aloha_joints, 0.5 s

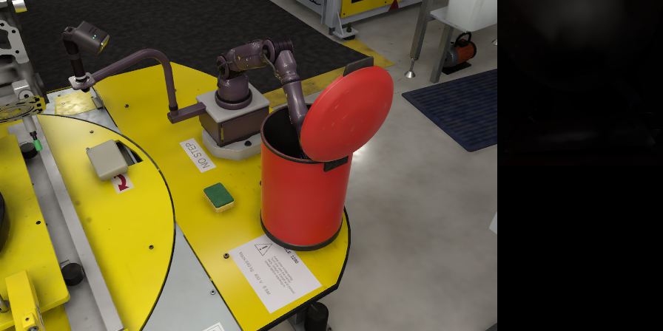R joints -3 53 -8 87 11 33 -8, 496 -24 89, 14 -1 -99, 4 100 0, 94. Camera 1218 -625 1088, -65 36 -67, 50 87 -2
[-0.049, 0.919, -0.140, 1.513, 0.200, 0.583, -0.148, 1.00]

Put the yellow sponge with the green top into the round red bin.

[-0.011, 0.754, -0.120, 1.539, 0.226, 0.710, -0.145, 1.00]
